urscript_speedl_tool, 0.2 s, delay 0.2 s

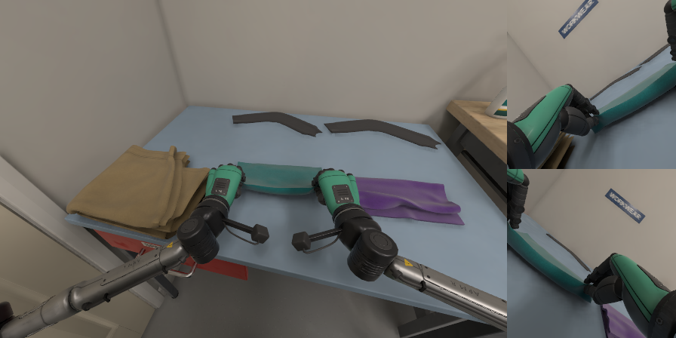R 156 376 342, 1 72 69, -5 -69 72, 0, tips 16 38 124, 22 53 126, 1 51 125, -13 47 122, -27 49 110. L -48 378 366, 13 72 68, -13 69 -71, 0, tips 15 -38 124, 22 -53 126, 2 -49 125, -12 -47 122, -28 -49 109. Base. Head 8 30. Camera 1222, -2 67 74, 100 3 0

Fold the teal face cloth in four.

speedl(in_tool([0.000, -0.002, -0.002, 0.00, 0.00, 0.00]), a=5) # right
rq_move(255) # right
set_thumb([0.000, 0.000, 0.000]) # right
set_index([0.000, 0.000, 0.000]) # right
set_middle([0.000, 0.000, 0.000]) # right
set_ring([0.000, 0.000, 0.000]) # right
set_little([0.000, 0.000, 0.000]) # right
speedl(in_tool([0.001, 0.005, -0.001, 0.00, 0.00, 0.00]), a=5) # left
rq_move(255) # left
set_thumb([0.000, 0.000, 0.000]) # left
set_index([0.000, 0.000, 0.000]) # left
set_middle([0.000, 0.000, 0.000]) # left
set_ring([0.000, 0.000, 0.000]) # left
set_little([0.000, 0.000, 0.000]) # left
set_base([0.000, 0.000, 0.00])
set_head([0.00, 0.00])
